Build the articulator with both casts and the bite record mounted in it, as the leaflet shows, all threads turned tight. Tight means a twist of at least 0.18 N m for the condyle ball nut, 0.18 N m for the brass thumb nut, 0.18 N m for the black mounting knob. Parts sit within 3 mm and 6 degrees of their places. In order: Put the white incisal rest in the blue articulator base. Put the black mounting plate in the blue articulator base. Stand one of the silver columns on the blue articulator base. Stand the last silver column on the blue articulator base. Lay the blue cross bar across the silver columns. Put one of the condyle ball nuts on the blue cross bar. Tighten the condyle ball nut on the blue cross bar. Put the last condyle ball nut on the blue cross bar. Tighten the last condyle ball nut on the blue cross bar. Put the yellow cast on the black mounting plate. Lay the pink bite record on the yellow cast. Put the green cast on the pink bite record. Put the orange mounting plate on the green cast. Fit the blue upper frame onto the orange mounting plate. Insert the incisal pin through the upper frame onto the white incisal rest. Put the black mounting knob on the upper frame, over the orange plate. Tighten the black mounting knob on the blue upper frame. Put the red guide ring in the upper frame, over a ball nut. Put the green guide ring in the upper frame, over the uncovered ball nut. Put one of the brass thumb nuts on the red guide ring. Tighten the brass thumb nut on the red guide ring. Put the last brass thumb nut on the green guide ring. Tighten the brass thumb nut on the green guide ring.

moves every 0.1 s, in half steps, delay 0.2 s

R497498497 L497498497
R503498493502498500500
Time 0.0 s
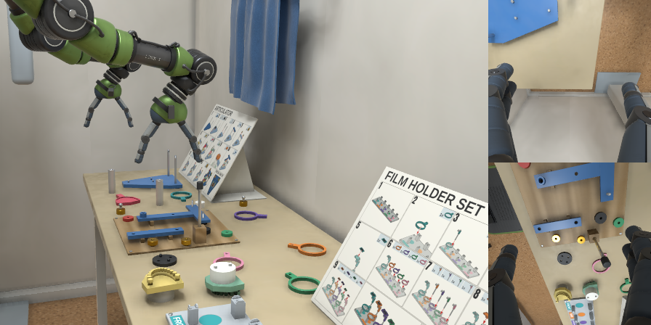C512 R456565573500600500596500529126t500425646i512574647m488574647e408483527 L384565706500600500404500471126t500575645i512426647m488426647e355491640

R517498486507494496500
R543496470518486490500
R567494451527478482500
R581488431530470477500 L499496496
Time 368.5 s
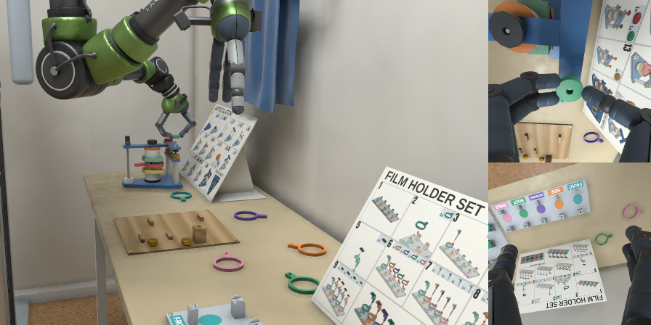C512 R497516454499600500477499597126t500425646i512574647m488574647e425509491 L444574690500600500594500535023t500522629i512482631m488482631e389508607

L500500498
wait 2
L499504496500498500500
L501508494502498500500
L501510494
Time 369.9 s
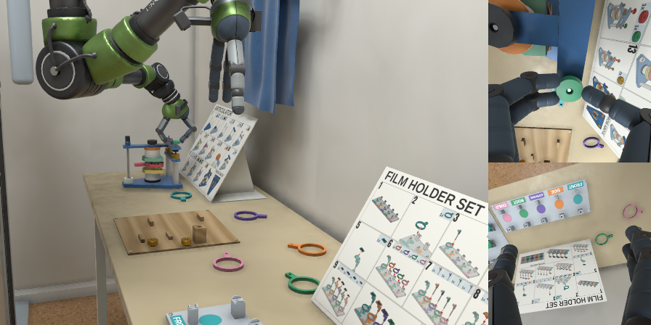C512 R497516454499600500477499597126t500425646i512574647m488574647e425509491 L444579690500600501594499535023t500522629i512482631m488482631e389508607

L498518498
L498514500
hold
hold
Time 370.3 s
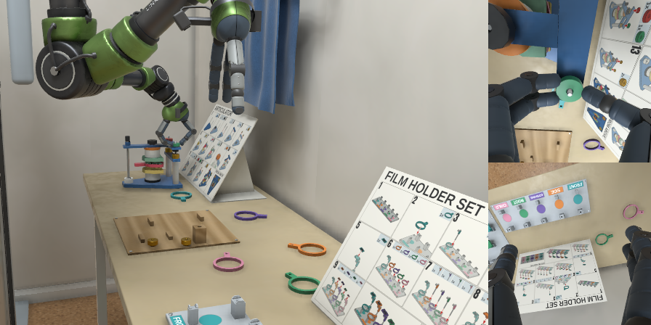C512 R497516454499600500477499597126t500425646i512574647m488574647e425509491 L444581690500600501594499535023t500522629i512482631m488482631e389508607

hold
Lt500498499i500502499m500502499
L498496498t500499500i500501500m500501500
L498486498t500502500i500498500m500498500
L500474498t500503500i500497500m500497500
L500464498t500504500i500496500m500496500
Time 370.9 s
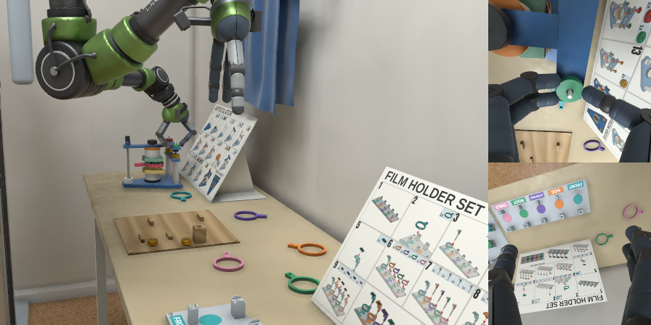C512 R497516454499600500477499597126t500425646i512574647m488574647e425509491 L444581690500600501594499535023t500522629i512482631m488482630e390508607

L500462498t500507500i500491500m500491500
L498474498t500505500
Li500494500m500494500
Lt500501501
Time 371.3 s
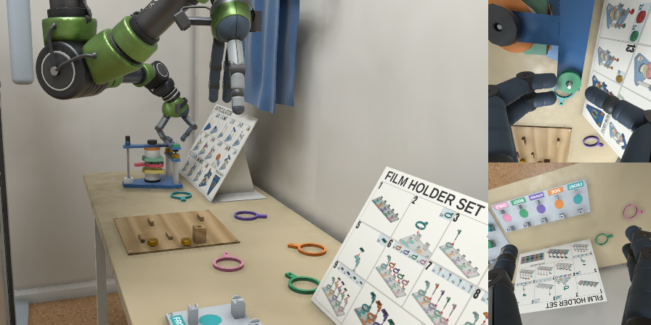C512 R497516454499600500477499597126t500425646i512574647m488574647e425509491 L444576690500600501594499535032t500527629i512477631m488477631e389508606

hold
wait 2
Lt500506505i500494505m500494505
Lt500520514i500481514m500481514
Lt500535516i500465516m500465516
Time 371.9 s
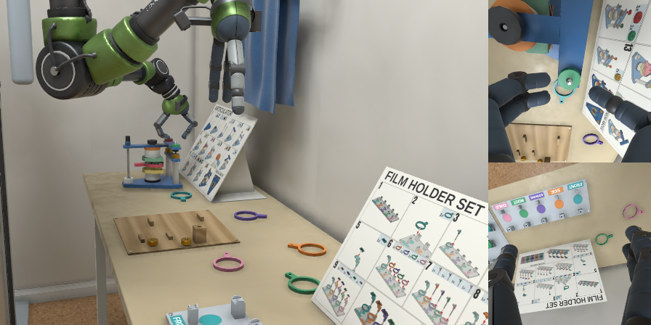C512 R497516454499600500477499597126t500425646i512574647m488574647e425509491 L444575690500600501594499535042t500530630i512471631m488471631e389508606

Lt500534510i500463509m500463509
Lm500475502
Lt500511499i500489499
Lt500506499i500496500
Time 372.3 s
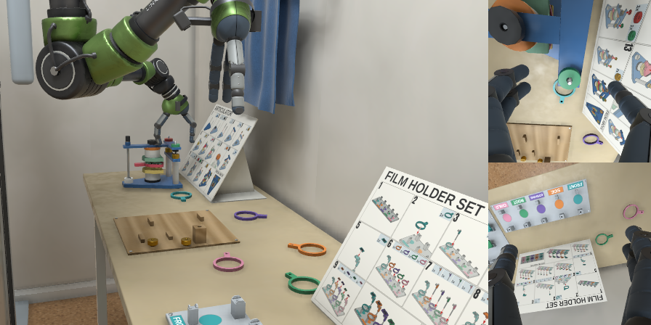C512 R497516454499600500477499597126t500425646i512574647m488574647e425509491 L444575690500600501594499535108t500563646i512438647m488438647e389508606

Lm500499500
L501498496500502500500t500496500i500505500m500505500
L512498481500510500500t500488500i500513500m500513500
L528498461500522500500t500488500m500512500
